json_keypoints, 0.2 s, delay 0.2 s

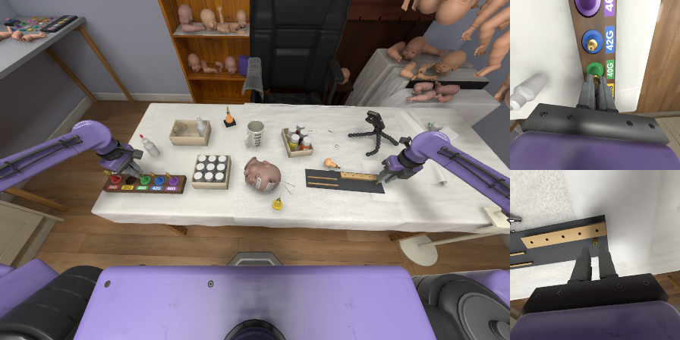R 446 -512 59, 0 0 -100, -9 -100 0, 18. L 457 456 89, 0 0 -100, -95 31 0, 10. Base. Head 0 58. Camera 118 -1 651, 53 0 -85, 0 -100 0
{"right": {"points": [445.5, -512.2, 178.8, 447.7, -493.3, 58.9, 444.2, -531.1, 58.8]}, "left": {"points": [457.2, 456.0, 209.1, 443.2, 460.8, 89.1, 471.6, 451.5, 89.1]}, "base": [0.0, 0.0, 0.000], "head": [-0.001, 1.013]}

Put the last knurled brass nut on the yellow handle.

{"right": {"points": [445.0, -512.8, 143.9, 447.1, -494.0, 23.9, 443.6, -531.8, 24.0]}, "left": {"points": [456.8, 456.7, 202.9, 454.1, 466.2, 82.9, 459.4, 446.5, 83.0]}, "base": [0.1, 0.0, 0.000], "head": [-0.002, 1.011]}
